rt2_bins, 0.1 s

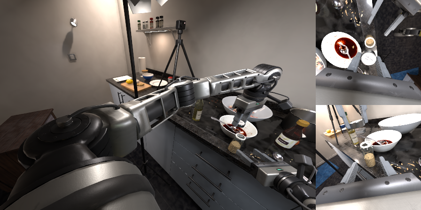R 549 75 74, 51 80 -31, 84 -54 0, 63. L 589 157 164, 0 0 -100, -97 24 0, 43. Base. Head 55 32. Camera 91 73 473, 49 69 -53, 82 -57 0

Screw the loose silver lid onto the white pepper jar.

0 128 128 128 128 128 128 108 128 128 128 128 128 128 167 128 128 128 128 128
